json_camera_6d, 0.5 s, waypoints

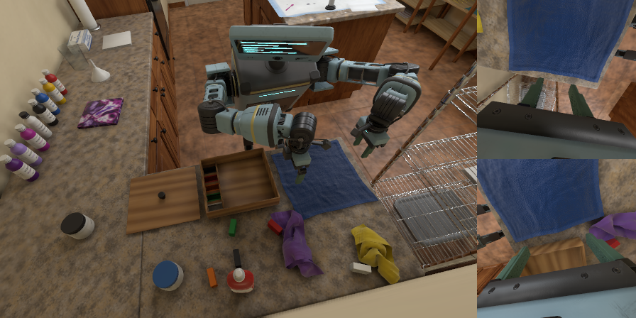R 199 28 827, 6 56 82, 18 81 -56, 110. L 460 -38 854, 5 57 82, -19 -80 57, 50. Base. Camera 1763, -5 -57 -82
{"right": {"position": [0.199, 0.028, 0.827], "rotation": [0.982, -0.179, 0.055, 0.178, 0.807, -0.563], "gripper": 0.110}, "left": {"position": [0.460, -0.038, 0.854], "rotation": [-0.981, 0.183, -0.064, -0.187, -0.801, 0.569], "gripper": 0.050}, "base": [0.000, 0.000, 0.000]}

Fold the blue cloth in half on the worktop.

{"right": {"position": [0.202, 0.046, 0.853], "rotation": [0.982, -0.179, 0.054, 0.178, 0.807, -0.563], "gripper": 0.069}, "left": {"position": [0.462, -0.022, 0.879], "rotation": [-0.981, 0.183, -0.064, -0.187, -0.801, 0.569], "gripper": 0.050}, "base": [0.000, 0.000, 0.000]}
